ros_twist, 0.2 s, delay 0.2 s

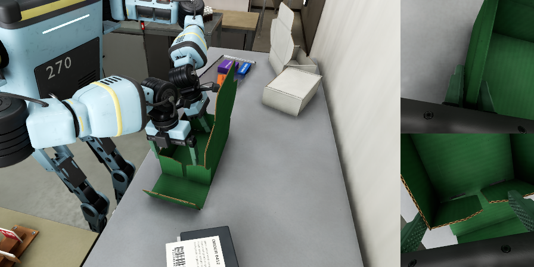R 502 -98 77, 15 3 -99, 99 2 15, 110. L 517 125 25, 44 4 -90, 9 -100 0, 11. Base. Camera 755 -537 600, -29 70 -65, 92 38 1

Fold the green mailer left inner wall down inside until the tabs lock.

right_twist: {linear: {x: 0.026, y: 0.002, z: 0.034}, angular: {x: 0.01, y: -0.19, z: 0.01}}
right_gripper: {position: 0.109}
left_twist: {linear: {x: -0.002, y: -0.012, z: 0.135}, angular: {x: -0.03, y: 0.17, z: -0.01}}
left_gripper: {position: 0.009}
cmd_vel: {linear: {x: 0.000, y: 0.000}, angular: {z: 0.00}}
